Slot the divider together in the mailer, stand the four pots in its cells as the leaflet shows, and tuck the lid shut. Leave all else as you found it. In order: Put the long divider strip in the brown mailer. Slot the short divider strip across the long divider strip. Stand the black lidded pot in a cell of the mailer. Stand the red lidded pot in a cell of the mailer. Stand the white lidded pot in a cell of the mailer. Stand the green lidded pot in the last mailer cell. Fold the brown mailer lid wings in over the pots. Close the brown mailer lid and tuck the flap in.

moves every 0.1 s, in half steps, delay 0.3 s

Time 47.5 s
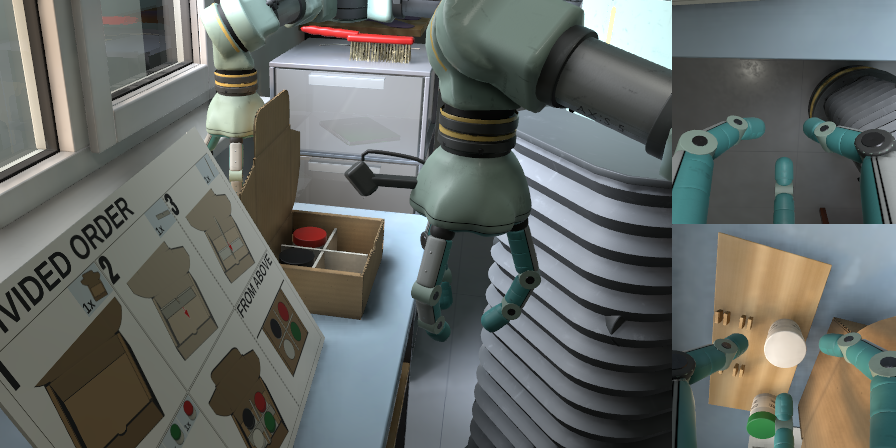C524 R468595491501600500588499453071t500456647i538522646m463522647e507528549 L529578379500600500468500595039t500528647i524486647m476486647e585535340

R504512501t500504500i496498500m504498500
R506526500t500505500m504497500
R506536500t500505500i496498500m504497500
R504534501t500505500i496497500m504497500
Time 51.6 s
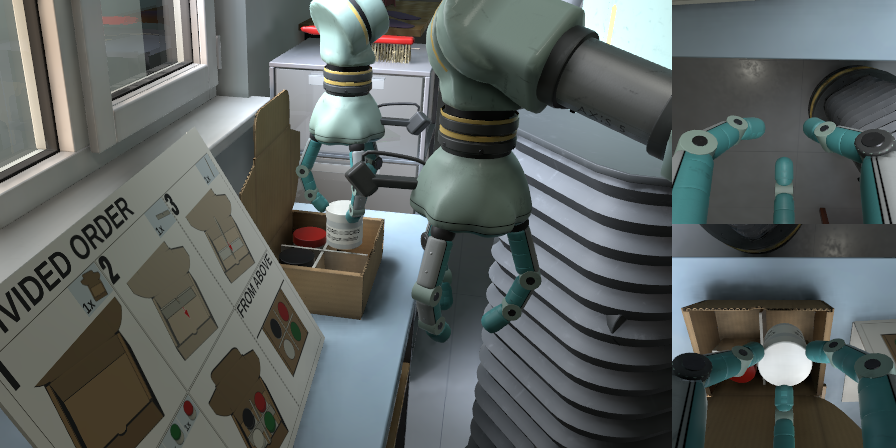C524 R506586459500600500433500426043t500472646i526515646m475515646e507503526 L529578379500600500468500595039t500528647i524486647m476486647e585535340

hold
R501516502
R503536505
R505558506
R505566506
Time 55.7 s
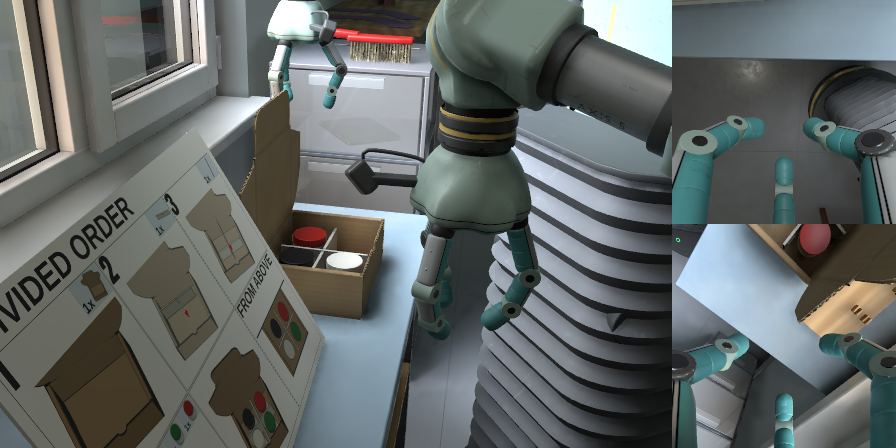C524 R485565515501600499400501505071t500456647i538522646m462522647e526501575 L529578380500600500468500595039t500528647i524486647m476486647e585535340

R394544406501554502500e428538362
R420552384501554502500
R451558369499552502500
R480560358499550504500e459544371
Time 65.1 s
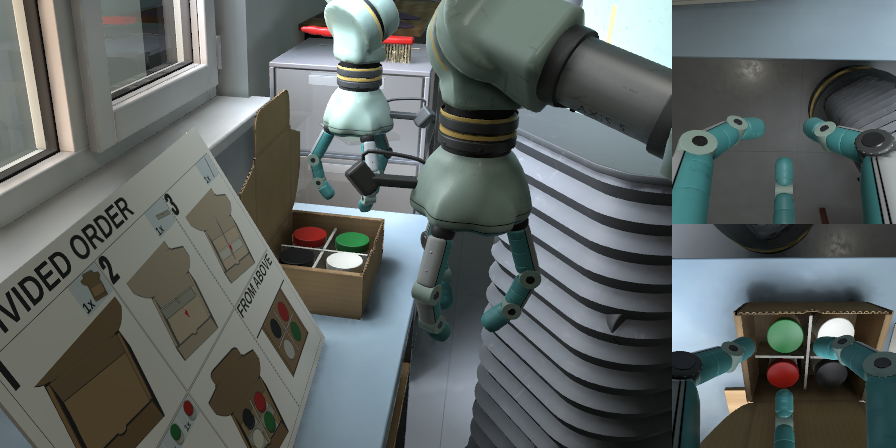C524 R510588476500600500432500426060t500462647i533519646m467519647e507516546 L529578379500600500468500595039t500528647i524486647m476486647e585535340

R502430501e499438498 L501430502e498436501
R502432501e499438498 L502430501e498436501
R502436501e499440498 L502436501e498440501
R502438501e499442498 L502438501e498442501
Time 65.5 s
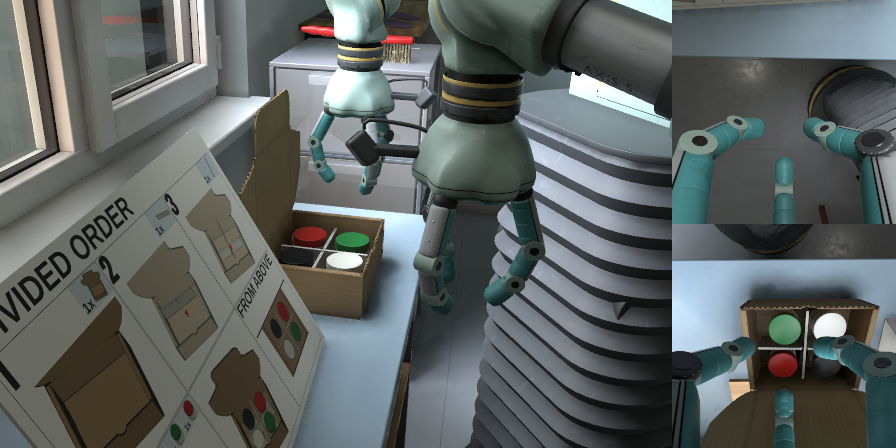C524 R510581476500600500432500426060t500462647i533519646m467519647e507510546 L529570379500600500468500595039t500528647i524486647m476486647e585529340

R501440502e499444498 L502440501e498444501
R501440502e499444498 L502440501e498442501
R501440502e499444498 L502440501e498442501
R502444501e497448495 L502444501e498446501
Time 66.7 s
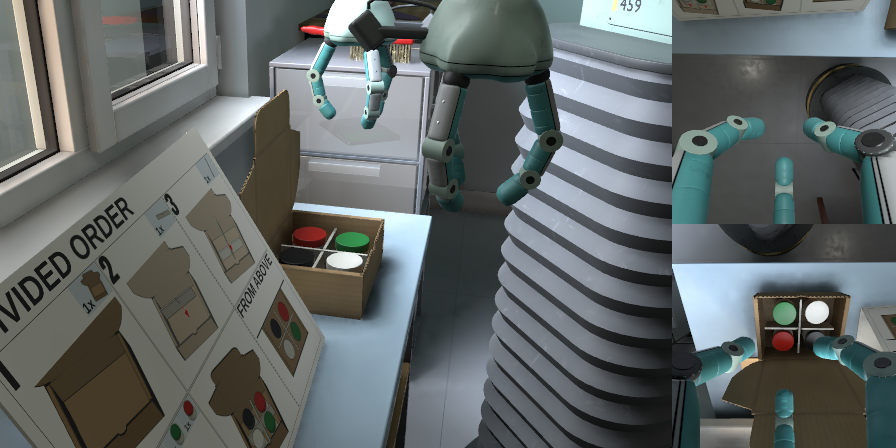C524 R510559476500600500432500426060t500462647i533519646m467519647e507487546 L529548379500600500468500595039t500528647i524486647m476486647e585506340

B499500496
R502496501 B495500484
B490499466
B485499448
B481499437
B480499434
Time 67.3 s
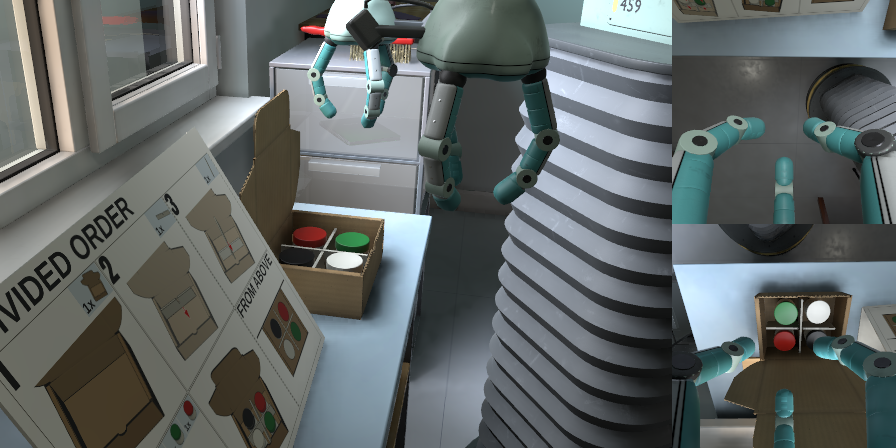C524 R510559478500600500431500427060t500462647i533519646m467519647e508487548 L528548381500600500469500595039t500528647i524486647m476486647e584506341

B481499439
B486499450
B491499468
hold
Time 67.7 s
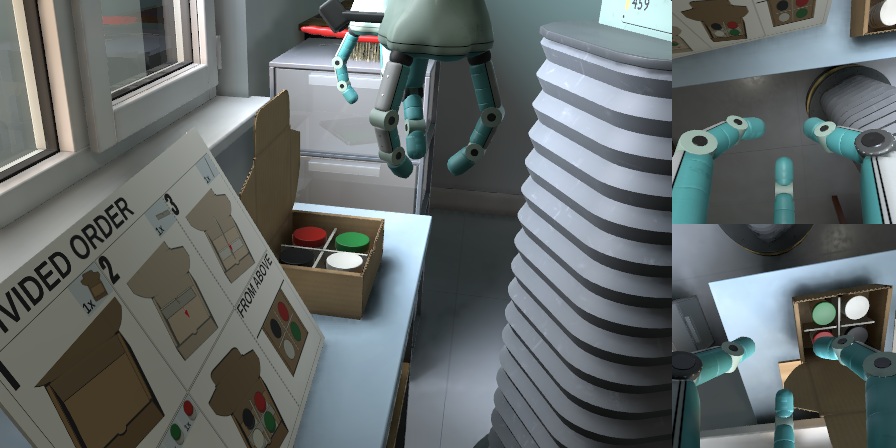C524 R519559499500600500421500439060t500462647i533519646m467519647e528486567 L521548400500600500485500599039t500528647i524486647m476486647e570506351

hold
hold
hold
hold
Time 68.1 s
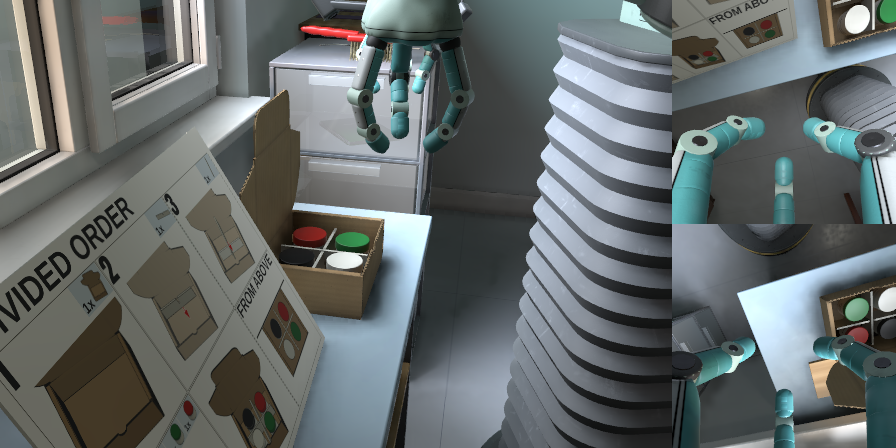C524 R526559511500600499415499447060t500462647i533519646m467519647e542487578 L518548412500600500495500600039t500528647i524486647m476486647e561506359

hold
hold
hold
hold
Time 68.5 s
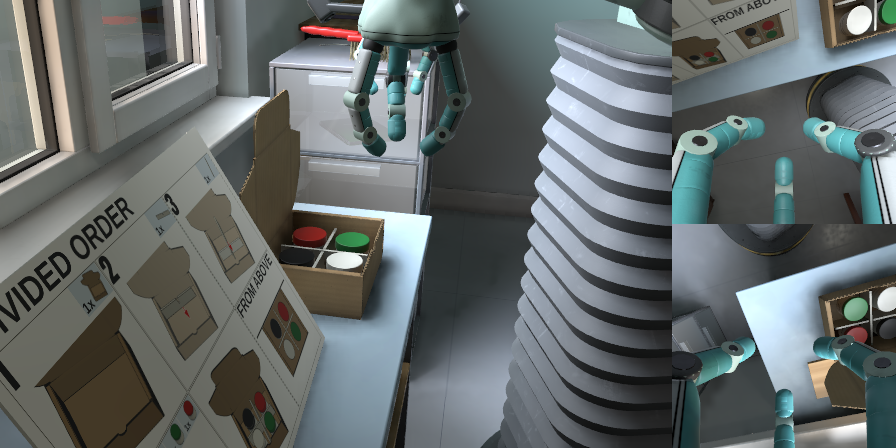C524 R525559510500600500415500447060t500462647i533519646m467519647e541487578 L518548411500600500494500600039t500528647i524486647m476486647e562506359

hold
hold
R482492497499490502500t500503500i498499500m502499500 L487492515500496500500
R461488492501480502500t500505500i491495500m508495500 L470486531499490502500
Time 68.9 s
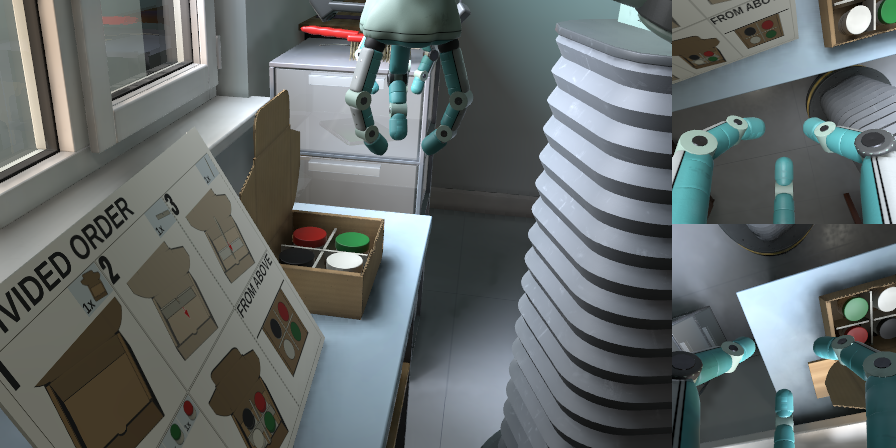C524 R525559510500600500415500447060t500462647i533519646m467519647e541487578 L518548411500600500494500600039t500528647i524486647m476486647e562506359

R429484487501464504500t500505500i495497500m504497500 L442480554501482502500
R408486487503452505500t500505500i496498500m504497500 L424474573501476504500
R397492488502442507500t500505500i497498500m503498500 L411470590503470505500
R393498489504436507500t500503499i495497499m505497499e482522476 L407468602502466507500e429470612
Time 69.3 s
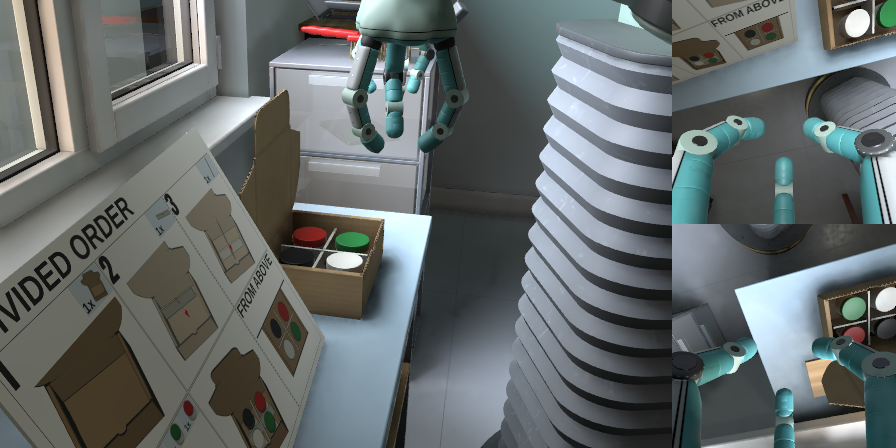C524 R523558510499600500417499444054t500465647i530518646m470518647e541487577 L517548413500600500492500600039t500528647i524486647m476486647e560505361

R395508488506434508500t500502500i498499500m502499500e472542454 L409470611502460507500
R397518482506434508500t500503499i497498499m503498499e468552445 L413474616502458507500
R404530471508436509500t500499500i501500500m500501500e467564436 L417488617502458507500e447480635
R413536462506442508500t500500501 L417504611504458507500
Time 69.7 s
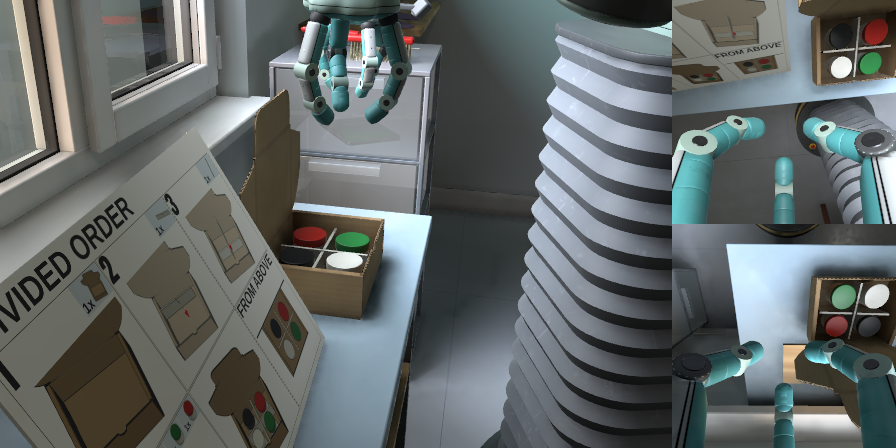C524 R507557507496600500437498422042t500471647i525514646m475514646e537490572 L503544426498600501477499597039t500528647i524486647m476486647e549502375

R433534457506452508500t500500501i501501501m499501501 L420540587504460507500
R454530459505464506500 L427576557504460507500e478540596
R475518472 L438604525504464507500e489560564
R488508484501490502500 L449612504504468507500
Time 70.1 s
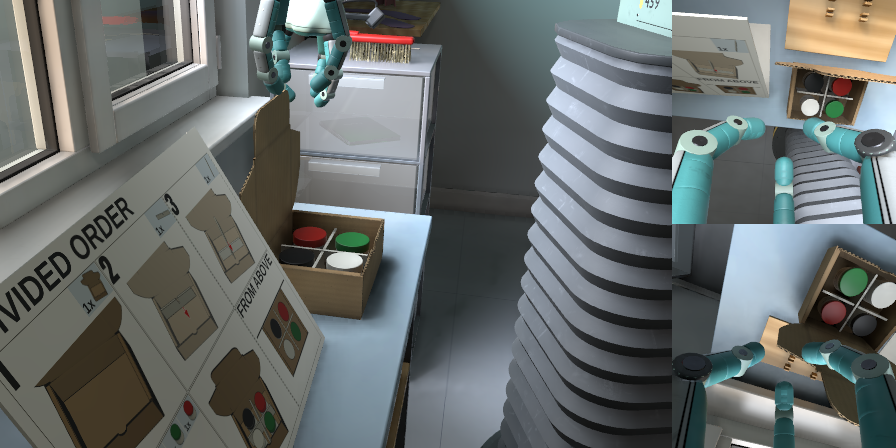C524 R490561504492600502469499405040t500471646i524513646m476514646e532497563 L488541445495600501455497590039t500528647i524486647m476486647e540498396

L464596495505476506500
L476574495503484505500
L490544499
hold
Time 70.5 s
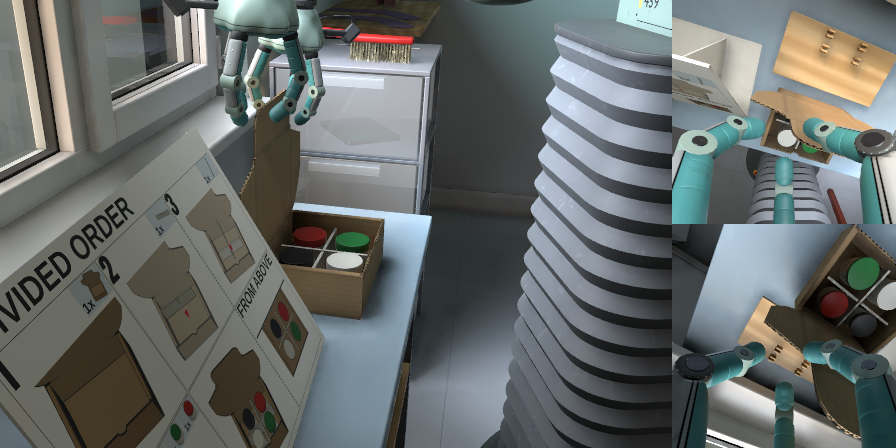C524 R484565499490599502484501401040t500472647i524514647m476515647e530502555 L476555452492600502438494578039t500528647i524486647m476486647e537505408

hold
hold
L503496497500498500500
hold
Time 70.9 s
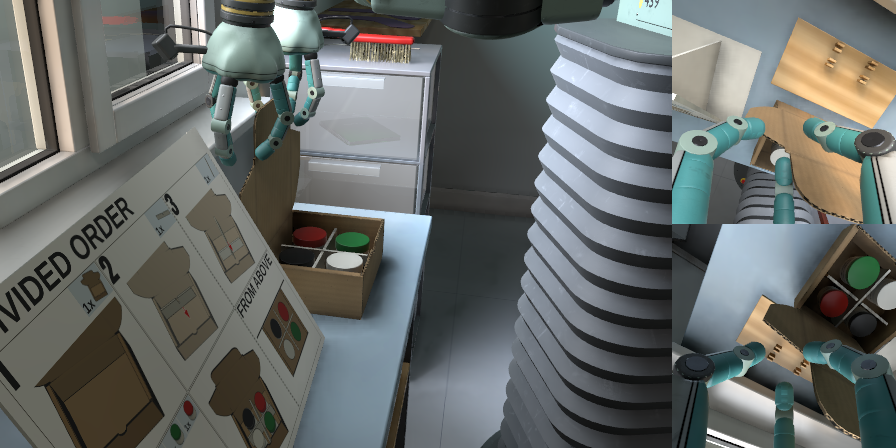C524 R484565499490599502485501401040t500472647i524514647m476515647e530502555 L473565452490599502433492573039t500528647i524486647m476486647e537511411

hold
hold
hold
hold
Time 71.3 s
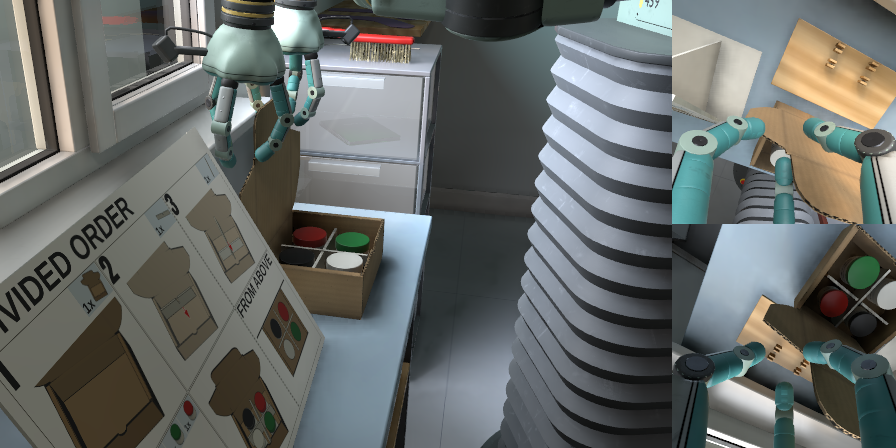C524 R484565498490599502485501401040t500472647i524514647m476515647e530502555 L473565452490599502432492573039t500528647i524486647m476486647e537511411

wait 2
R502516492 L508516502
R500534485 L509534505
R499550481500502500500 L510552507500496500500
R499550481500508500500 L508552507502490501500e500528513
R502536488498522499500 L507538504502476499500
R504518493496536501500 L506516500504464499500
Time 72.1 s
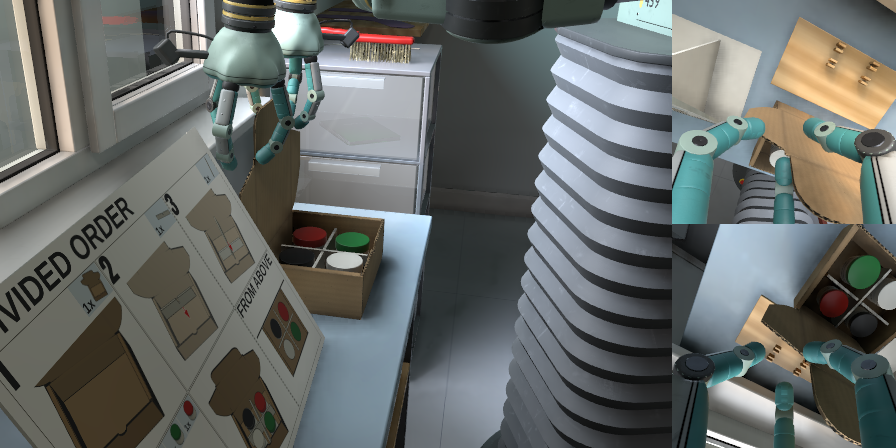C524 R484568498490599502485501401040t500472647i524514647m476515647e530504555 L473567452490599502432492573039t500528647i524486647m476486647e538513411

R506502500494546500500 L506502495505452497500
R508496502494552500500 L506496493505448497500
R510494503494554498500 L506496493503446497500
R510496503496556501500 L510496495505444497500e496498505
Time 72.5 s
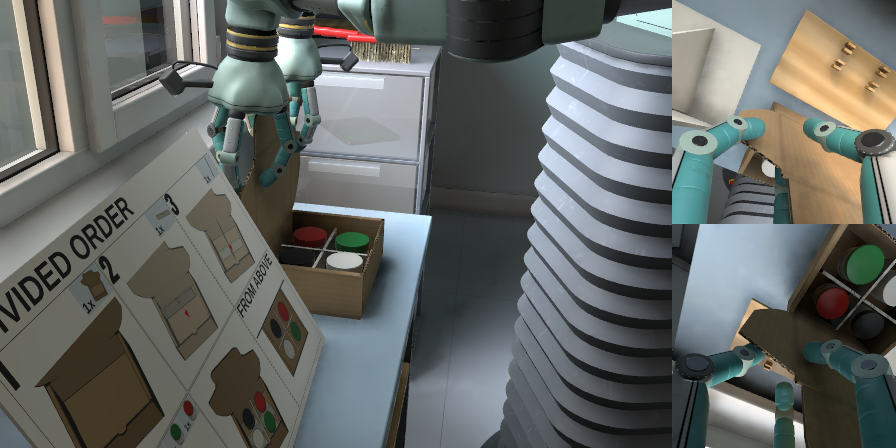C524 R483575495491600502475500403040t500472647i524514647m476515647e529508552 L474575453490600502425491565039t500528647i524486647m476486647e538516411

R512496502496558501500 L512496493505442497500
R515496500496558501500t500500499 L514496494506442500500
R516496494495560503500i497501499 L516496496506442502500i499497500m500504499e502502488
R517496491494558505500t500499499i495502499 L519496499508444502500m500505499e503504482
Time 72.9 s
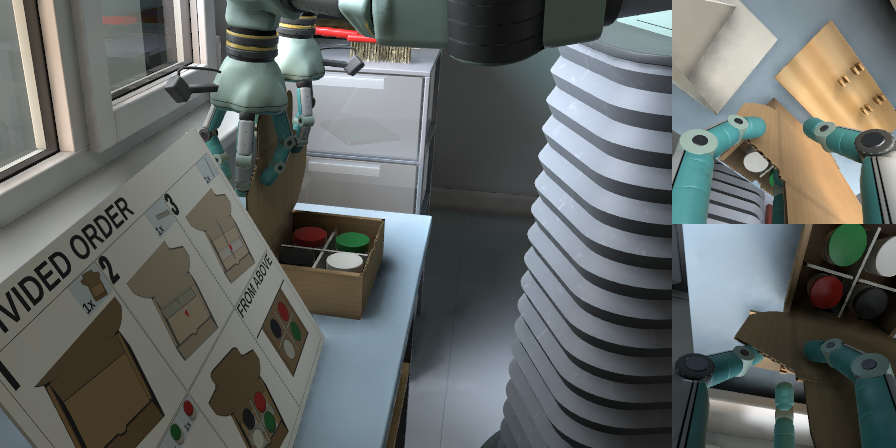C524 R484575496491600502448497415041t500472647i526514647m476515647e529506553 L474575452491600502409491540040t500528647i525487647m476484647e538517411

R522496483493550508500 L526496504510450503500i498495500m499506499
R525496478493538510500i495504499 L533498508513462504500m499506499
R528498471493514510500 L538500513516486503500i497494500m498507500
R529500467491492508500t500500501i497505500 L541502516518508503500
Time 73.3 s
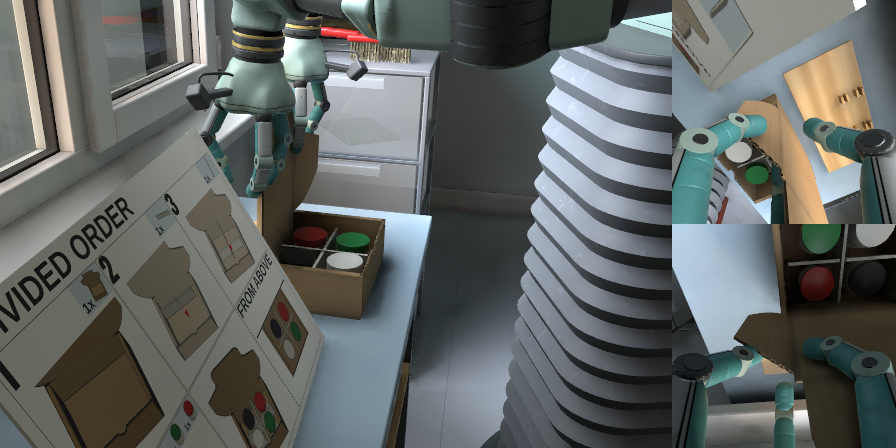C524 R486575496491600502424494436041t500472646i526511647m476515647e529504553 L476575451491600502401490509040t500528647i526489647m477483647e539517408

R529500467493474508500t500501500i497501500m504497499 L539502516520526504500m497504500
R528502469495466511500t500506498i494497498m508495497 L538504513519534506500i496495499
R529504471498464514500t500508498i494495498m508495497 L536504511521538508500i494496499m498500500
R531508474501466517500t500503500i504501501m497502501 L539508508521536513500m500497500
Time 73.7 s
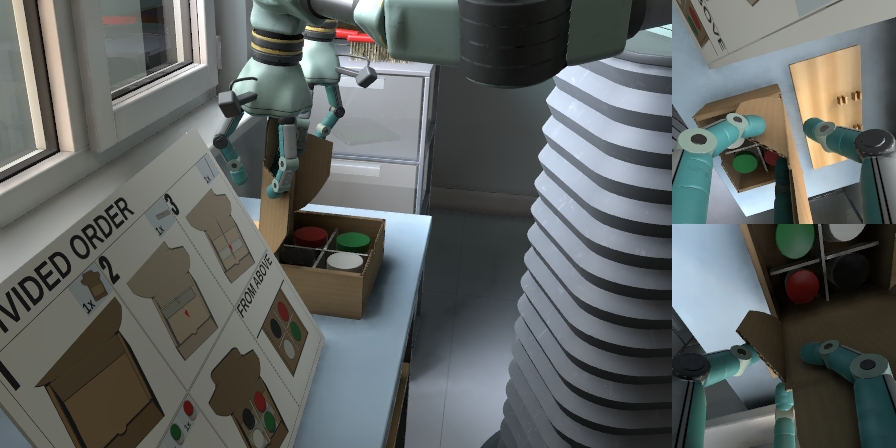C524 R490575492486599500416488447040t500470646i522513646m476515647e530503554 L481575453488599508401489495039t500528647i526487647m477488646e541520401

R540514477503472526500 L546516501525532520500i494497499m501496500
R549524481504480535500 L555526491529524529500i494498499
R560534482506486543500t500503500 L560536487528518538500i494499499
R561542485509492548500 L561542483527512543500
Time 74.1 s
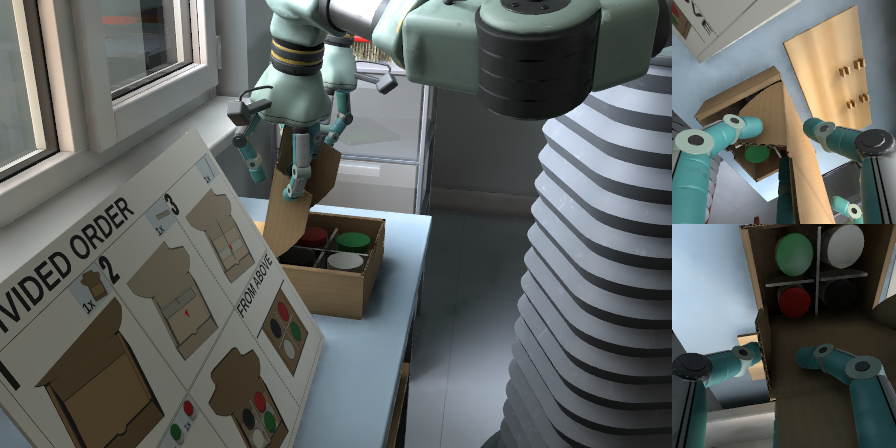C524 R494576488480598495428482433031t500471647i518511645m482511645e530505556 L486576455487597521402484513041t500528647i526484647m475489646e544525393

R561548485510494551500t500503499 L559548484524510547500i495500500
R555552489510498549500t500503499 L555552485519506547500
R546548493508498544500 L544550484515504542500i497500500
R537542501506498535500 L534542485511502534500i498501500
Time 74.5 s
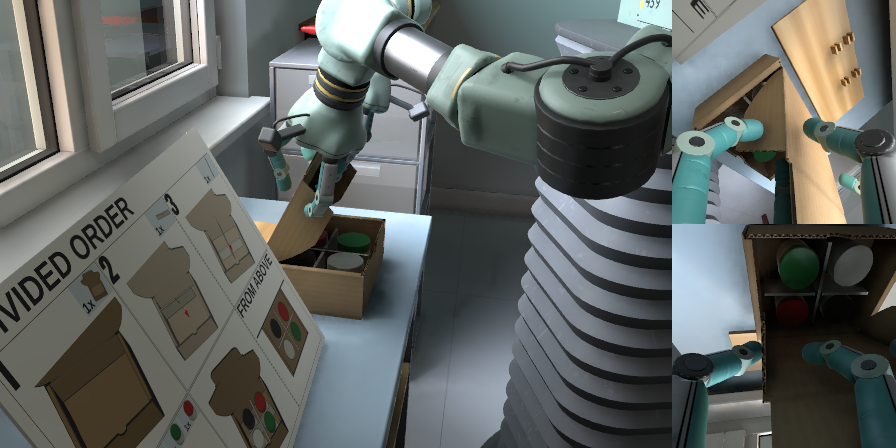C524 R501580486460592496440471426040t500471647i524514646m476514647e530509556 L495580454473589536409464520040t500528647i524484646m476486646e555538379

R524526503503498524500 L520528487506500523500
Rt500502499 Li499500500
hold
Li501500501
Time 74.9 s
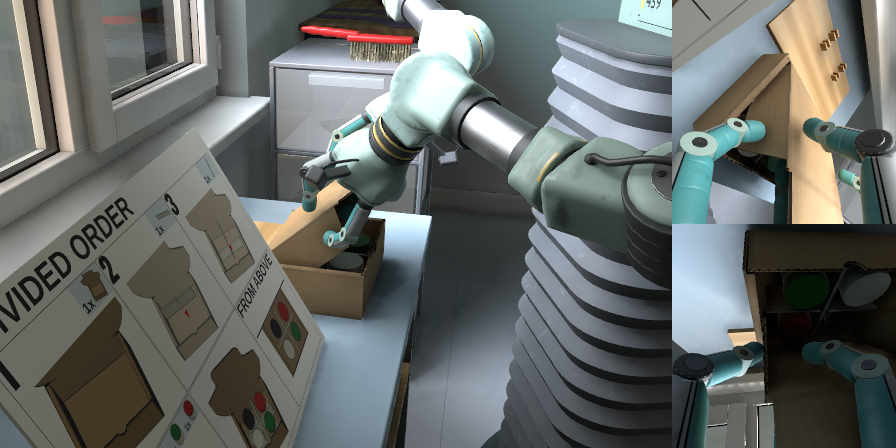C524 R508588485439579500449461424039t500472647i524514646m476514647e530518549 L501588451454577545420442518039t500528647i522485646m476486646e571551369

hold
Li502501500
hold
Rt500499500
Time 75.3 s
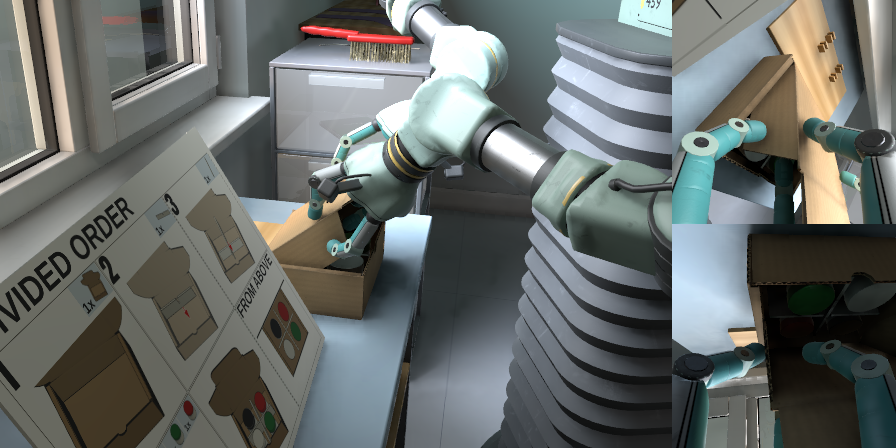C524 R510590485435576500452458423038t500473646i524514646m476514647e530521548 L502590450450574546424438517039t500528647i522485647m476486646e575554368

L499498502i501500500
hold
hold
Rt500500501
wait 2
R502498501
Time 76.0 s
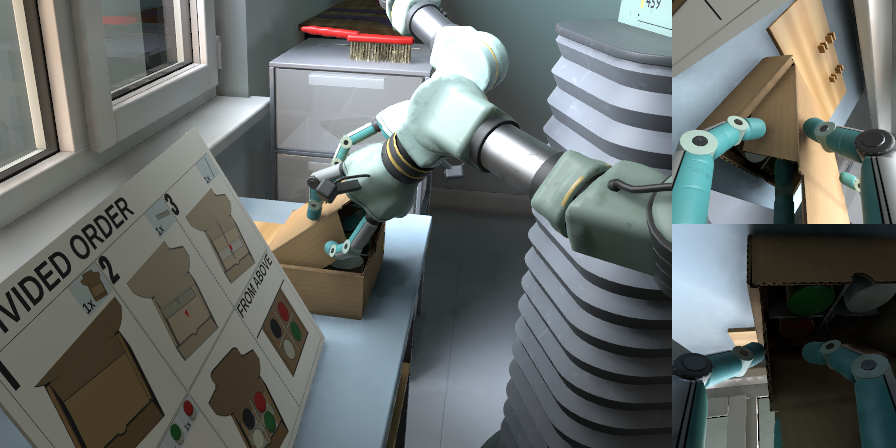C524 R510590485435576500452459423039t500472647i524514646m476514647e530521548 L502590450450574546423438517039t500528647i524486647m476486646e575554368

R510490501499500496500t500491500i507504501m493504500
R527476502498500491500t500483499i513507500m488507500
R543460517496500484500t500486499m489506500
R554454541496500480500t500494500
R540460575495492475500
R508476607495480469500t500501500
R464490608493468467500
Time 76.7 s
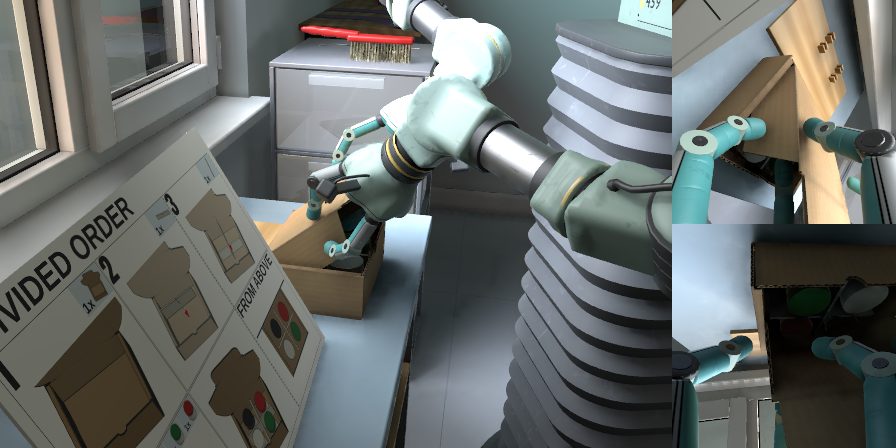C524 R513588485438578500450460423064t500458646i534519647m467520647e530519549 L502590450450574546423438517039t500528647i524486647m476486646e575554368

R422496579491460466500e563458638
R395496536486456469500e537462572 Lt500499500
R384496490484452468500
R386498456480450469500
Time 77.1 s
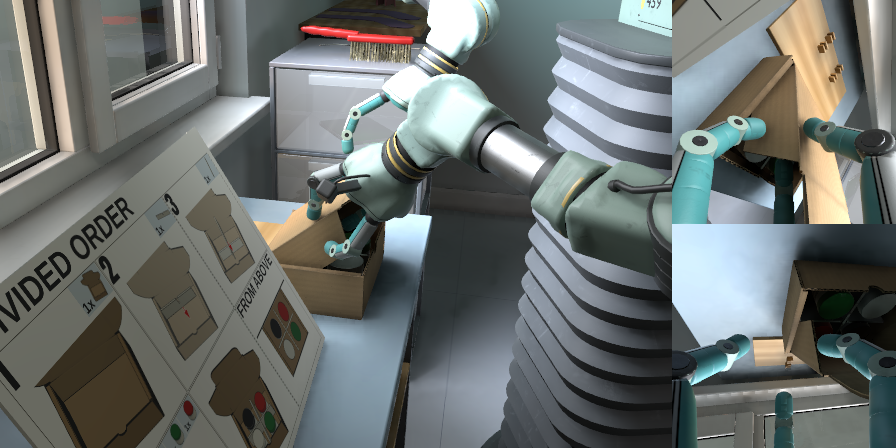C524 R516583499452587493450466420068t500458647i537521646m464521647e536513570 L502590450450574546424438517039t500528647i524486647m476486646e575554368

R393502431478450470500
R405508413474450474500
R416514402471450477500
R431520396469452478500
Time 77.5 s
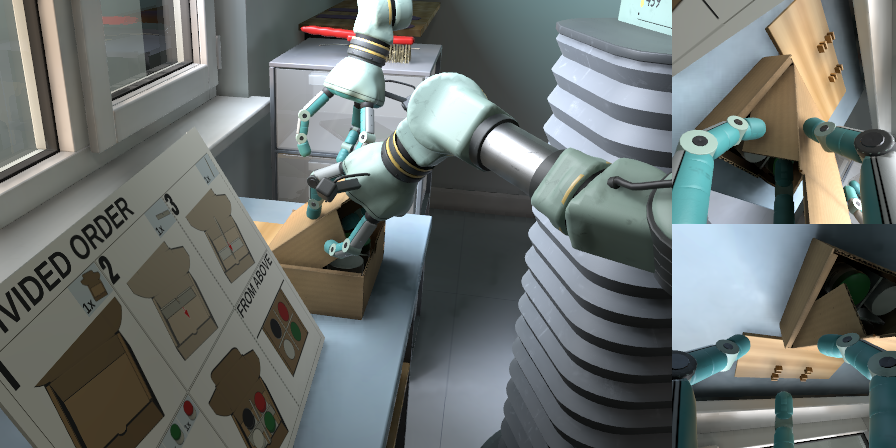C524 R499584501473593477465468412068t500458647i537521646m464521647e540507577 L502590450450574546424438517039t500528647i524486647m476486646e575554368

R448530393470456483500
R468538399473462486500
R490542420478472489500
R507542448485484494500 Lt500499499
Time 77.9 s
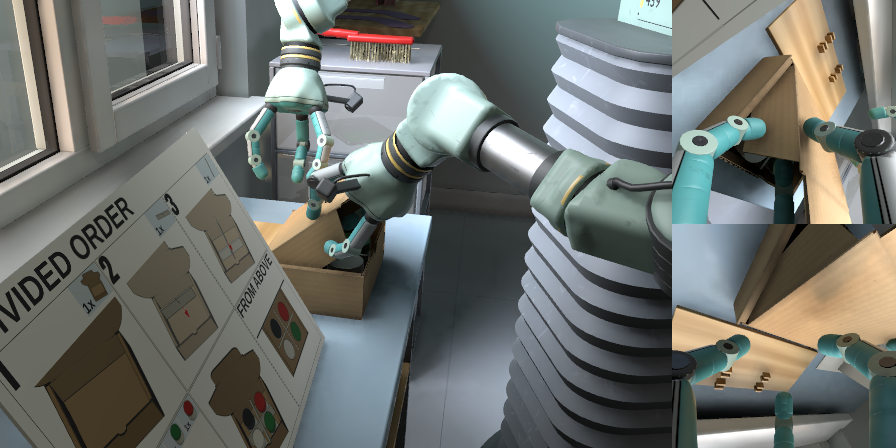C524 R485586486496591459484459410068t500458647i537521646m464521647e533514562 L502590450450574546424438517039t500528647i524486647m476486646e575554368

R513536477492492498500
R511526493
R506514500
R506510500
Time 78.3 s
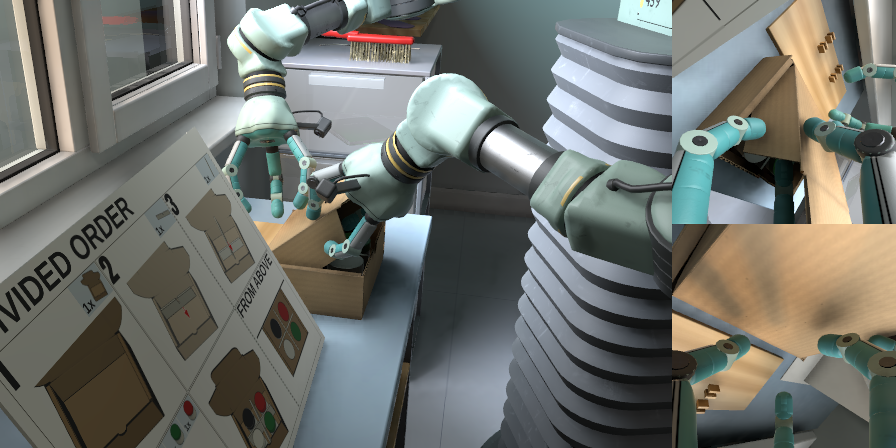C524 R482593471511585448496448415068t500458647i537521646m464521647e531526543 L502590450450574546424438517040t500529647i524486647m476486646e575554368

Rt500497501 Lt500499500
hold
Rt500495502
Ri501499501 Lt500502500i502499500m498499500
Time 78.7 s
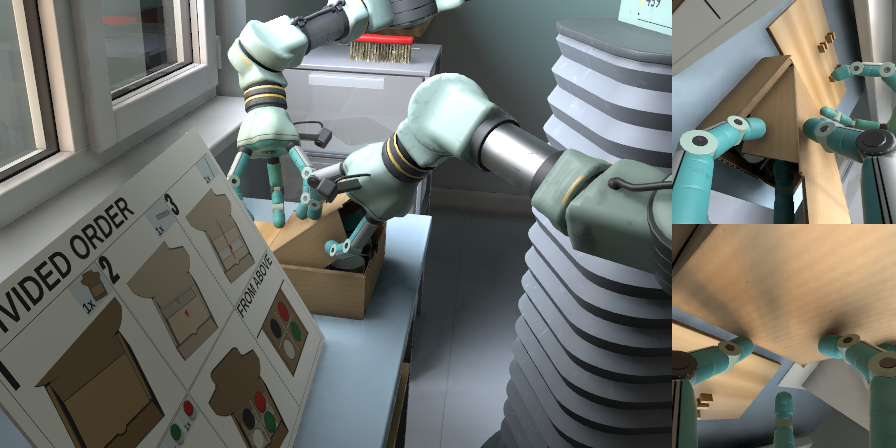C524 R482595471512584447498447415066t500461646i536522646m464521647e531528542 L502590450450574546424438517039t500528646i524486647m476486646e575554368

Rt500494502 L513486498499500496500t500512500i510494500m491495500
Ri501498501 L529470494499500489500t500521500i517490500m484491500
Rt500493502 L552446486497500482500t500519500i517490500m483490500
L575430481496498478500t500511500m489493500
Rt500492501 L579424486497486474500
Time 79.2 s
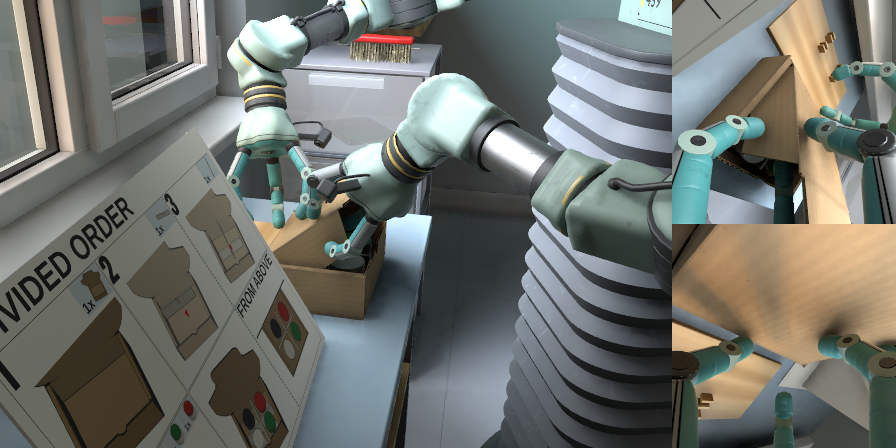C524 R482595471512584447498447415066t500461646i536522646m464521647e531528542 L502590450451574546423438517046t500532646i527485647m473485646e575553368

L571430498498470470500i502499500
Rt500492501 L552438513501454467500
Rt500492501 L538446526502446465500
Rt500492501 L527450537501442467500
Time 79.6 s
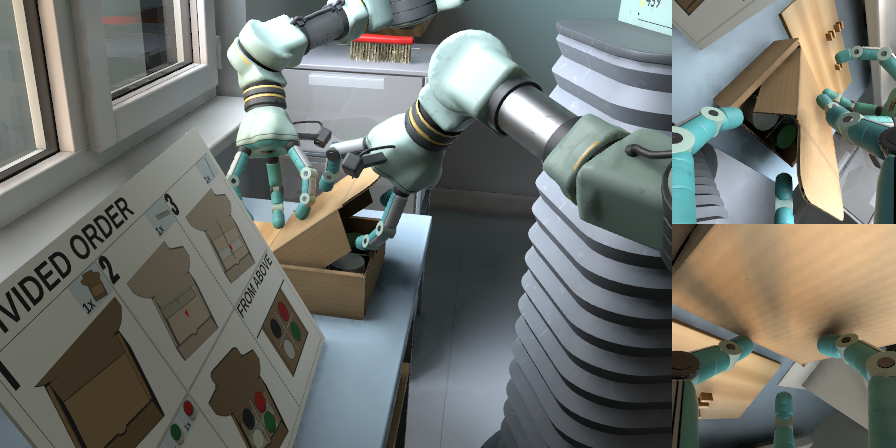C524 R482595470512584447498447415066t500460647i536521647m464521647e531528542 L512581448458579544417447516082t500550646i543475647m458475646e574547363

Rt500491501 L519454541501442469500e420448560
Ri502500500 L512458545500440471500e415428562
L503460545500440473500e419418563
Rt500491501 L496464549497438474500e422416573
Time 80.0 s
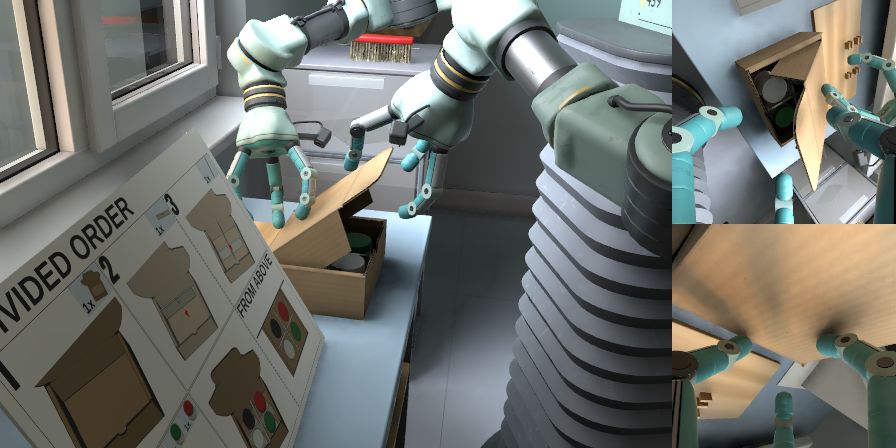C524 R482595470512584447498447415066t500459646i536520647m464521647e531528541 L520572450463586534407463492083t500550646i543475647m457475646e566542368

L489468551496438478500e429418579
Rt500490501i502501500 L480474553496438480500e436420581
L473482550496442484500e447428578
L467490540498450487500e462442566
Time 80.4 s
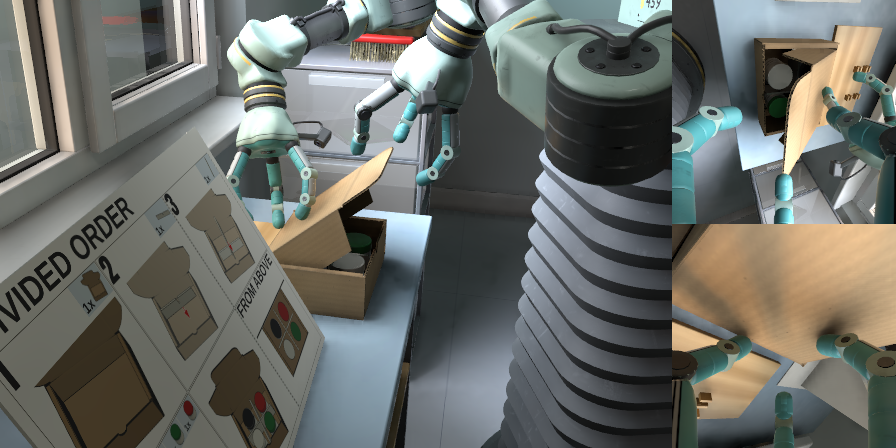C524 R482595470512584447498447415066t500459646i536520647m464521647e531528542 L521566457467592522411478460083t500550646i543475647m457475646e553530378

L469500528498462491500e474458551
L479504515500474494500e486476531
Rt500489502 Le494488515
L498500501
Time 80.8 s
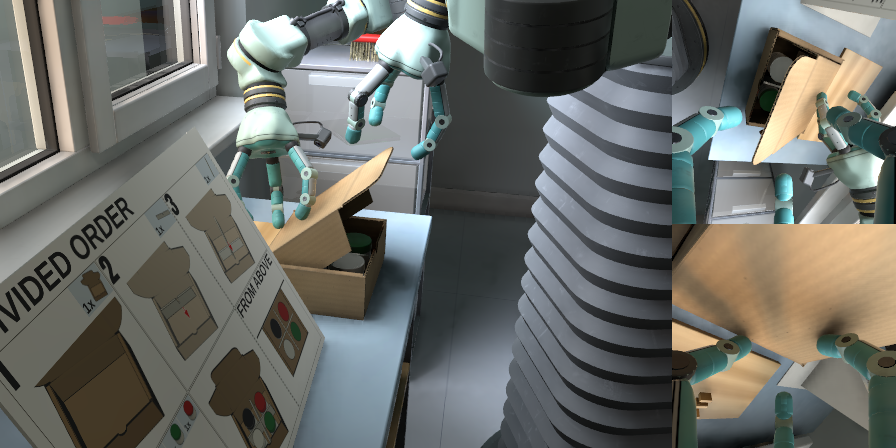C524 R482595470512584447498447415067t500459646i536520646m464521647e531528542 L517563465472595509427485434083t500550646i543475647m457475646e543517391

Ri502501501
hold
hold
Rt500489501i502501500 L485506500
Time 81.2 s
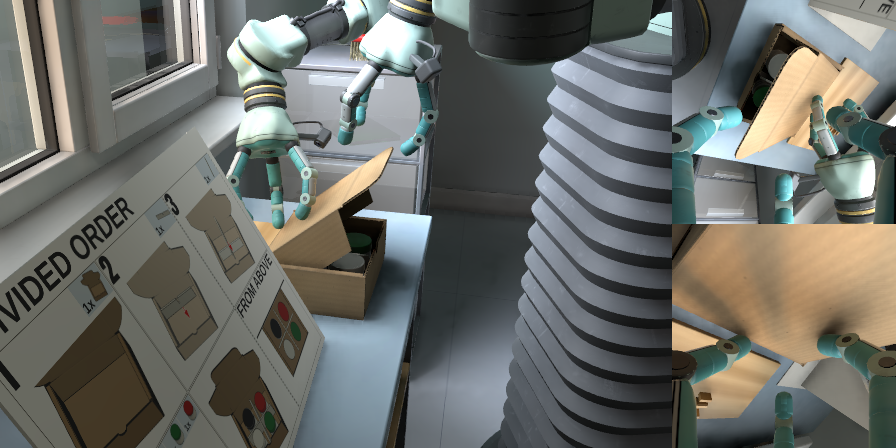C524 R482595470512584447498447415067t500459646i536521646m464521647e531528542 L514564467474596506434487426083t500550646i543475647m457475646e541514395

L470516502e498502506
L466524502e498500508
Ri502501500 L472524502
hold
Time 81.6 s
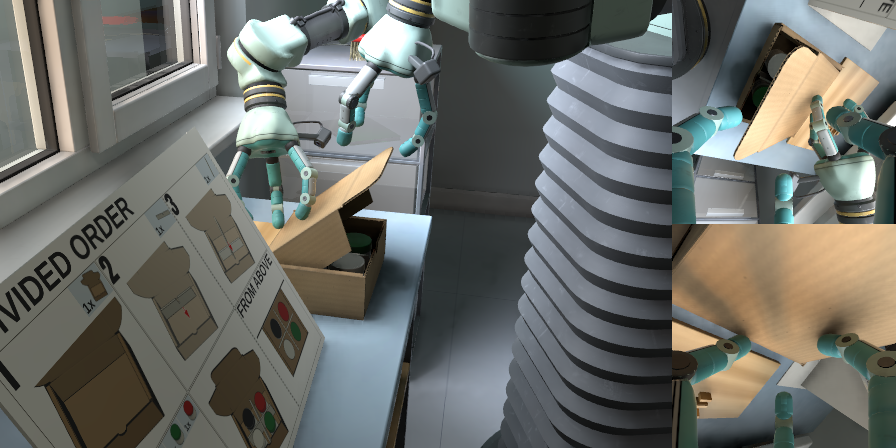C524 R482595470512584447498447415067t500459647i536521647m464521647e531528542 L513564467473596506434487426083t500550646i543475647m457475646e541514395

L496508501499500502500
L502508499
L507516498i497502500
L511524497
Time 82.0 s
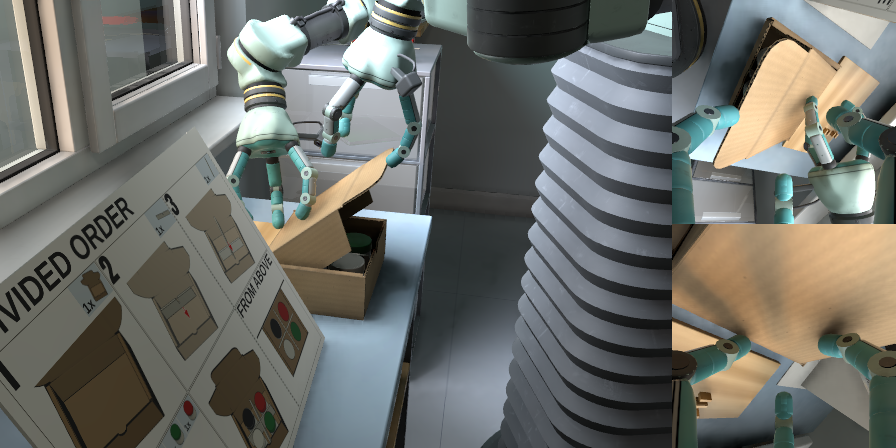C524 R482595470512584447498447415068t500459646i537521646m464521647e531528542 L509568467474596506434487426085t500550646i546474646m457475646e541514396

Ri501501500 L513532498i496503500
Ri499500500 L511538497i495503500
L509546498i494504501
Rt500490501i499499500 L500552500i492505501
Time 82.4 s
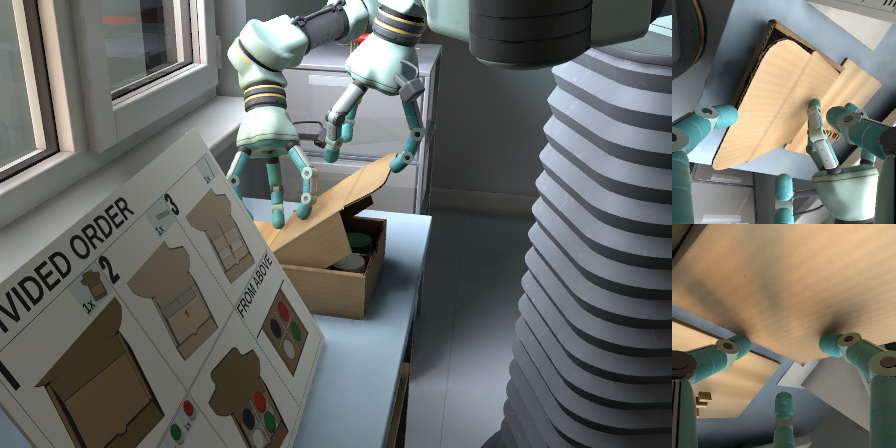C524 R482595470511584447498447415069t500458646i538522647m464521647e531528542 L510570467474596506434487426086t500550646i547473646m457475646e541515395

Ri499499500 L491558502i490506501e505530504
L478560504501500502500i486508501e502520509
L467560507499500502500i481511501
L466554509499500496500i489506500
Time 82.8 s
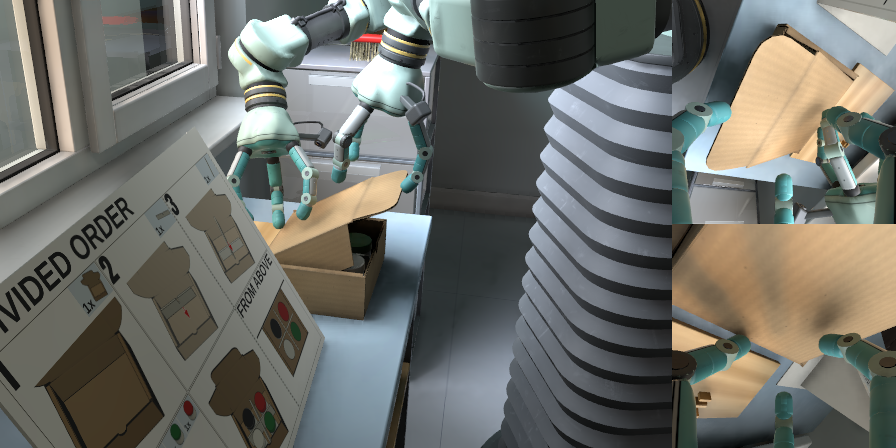C524 R482595470511584447498447415068t500458646i537522647m464521647e531528541 L512577466475597506434487426091t500550646i553469646m457475646e542520395

Rt500496501i499499500m501499500 L471540508498500493500i501499500
Rt500503500i494496499m506497499 L480524504i505497500
Rt500507499i490494498m510495498 L491512502499500496500i505497500
Ri493496498m507496498 Li502499500
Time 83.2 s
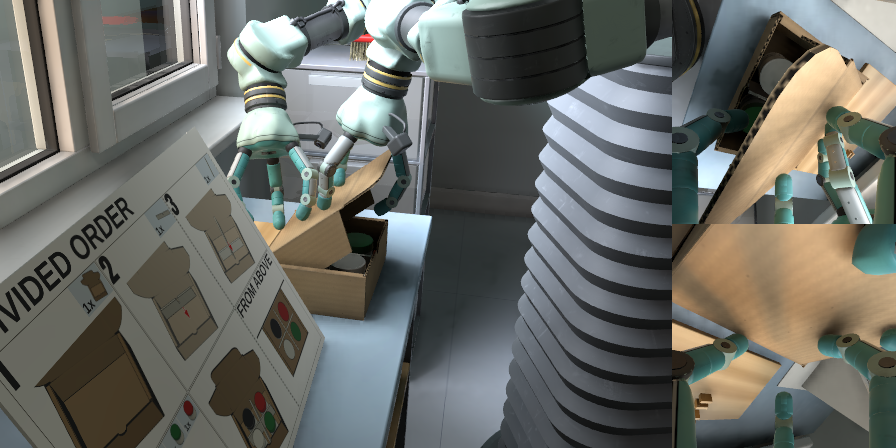C524 R482595470512584447498447415069t500456646i536521647m464521647e531528542 L507587468476597505434487426079t500550646i538478647m457475646e542523397

Rt500499501i505503501m495503501
Lt500499500
Rt500497501m493504501 Li497501501m502499501
L501502498
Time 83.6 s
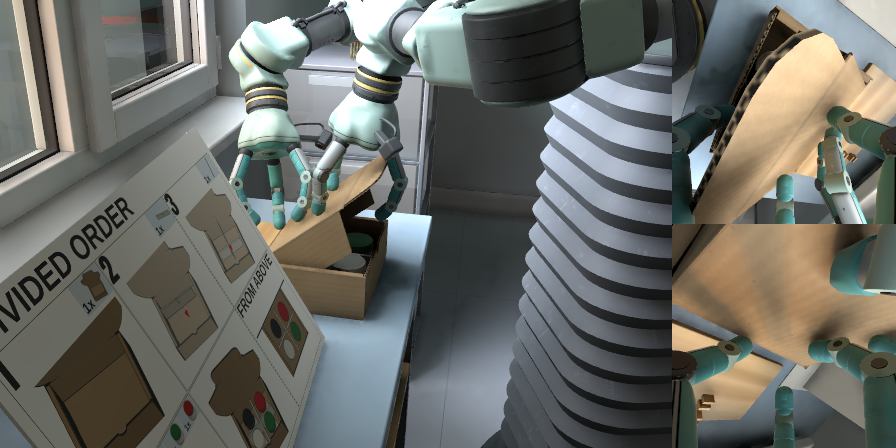C524 R482596471511584448498447415054t500460646i528516645m472517645e531528542 L506588468478597505434489426086t500550646i546474646m456476646e542524399

Rt500497501i503501501 L516490496499500502500i496502501m502498501
Ri503501501 L531472493500500506500t500497500m504500500
Ri504501500 L547452491502500509500t500494500i493504500m509503499
Ri503501500 L552432488i494504499m508504499
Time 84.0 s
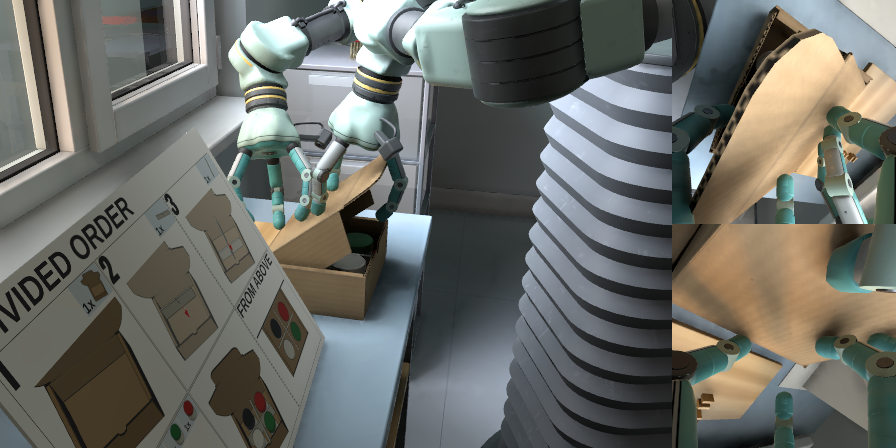C524 R482596471511584447498447415066t500459646i534520646m464521647e531528542 L506588468478597505434489426086t500550646i546473646m455476647e542524399

Rt500496501i503501500 L547418489501500504500t500502500i501499500m498499500
Ri503501500 L534410491t500505500
Rt500496501 L516408496i504498500
Rt500496501 L496414501
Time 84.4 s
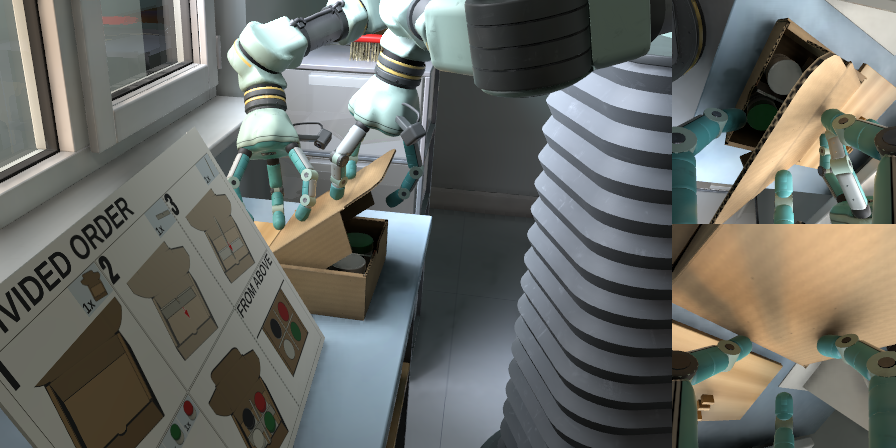C524 R482596471512584447498447415067t500459646i536521646m464521647e531528542 L512581467473596506434486426073t500545646i539477646m462478646e542521395

Rt500495501 L480432504
Ri502500501 L473452507
L480474504
L489488501
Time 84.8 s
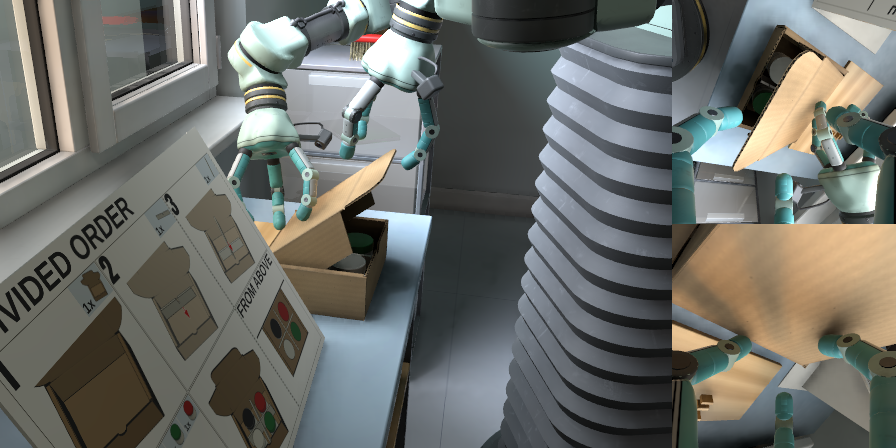C524 R482596471512584447498447415068t500459646i537521646m464521647e531528542 L514567466473596506434486426083t500550646i543475647m457475647e541511393

Rt500495501 L498494499
hold
hold
Rt500494501
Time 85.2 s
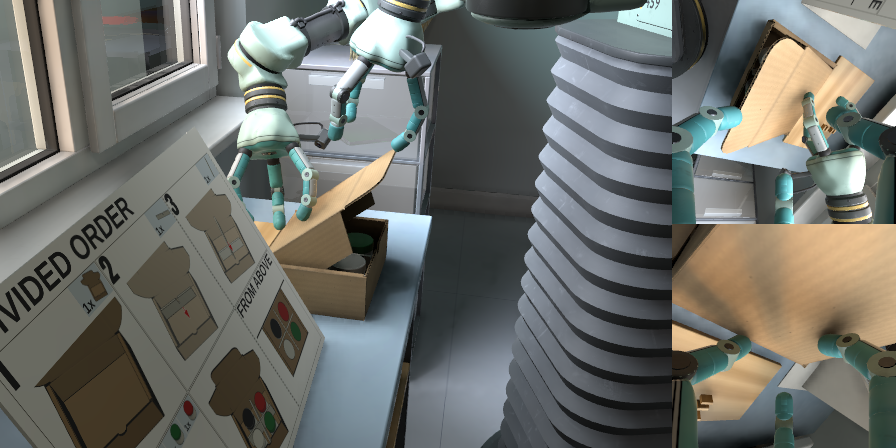C524 R482596471512584447498447415068t500459647i537521647m464521647e531528542 L511562467473596506434486426083t500550646i543475646m457475647e540507395

hold
hold
L501500498
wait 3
Rt500494501 L501510498
L501522498
L499528498500502500500
L499526498
